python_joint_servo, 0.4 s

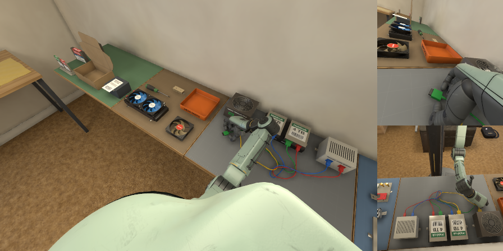R joints 83 28 78 41 -94 -44, 306 -540 -2, 16 24 -96, 90 -43 4, 21, tips 23 27 128, 23 82 130, 8 52 89, -13 49 80. Torso joints 572. Base. Head -42 54. Camera 84 -48 743, 44 -39 -80, -66 -75 0
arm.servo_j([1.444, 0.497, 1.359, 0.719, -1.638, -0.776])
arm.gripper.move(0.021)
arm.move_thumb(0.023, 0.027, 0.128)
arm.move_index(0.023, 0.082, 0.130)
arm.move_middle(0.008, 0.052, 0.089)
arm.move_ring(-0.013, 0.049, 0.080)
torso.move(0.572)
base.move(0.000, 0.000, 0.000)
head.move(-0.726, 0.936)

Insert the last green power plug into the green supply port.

arm.servo_j([1.444, 0.495, 1.349, 0.724, -1.628, -0.785])
arm.gripper.move(0.000)
arm.move_thumb(0.024, 0.046, 0.123)
arm.move_index(0.026, 0.064, 0.123)
arm.move_middle(0.008, 0.052, 0.082)
arm.move_ring(-0.013, 0.049, 0.074)
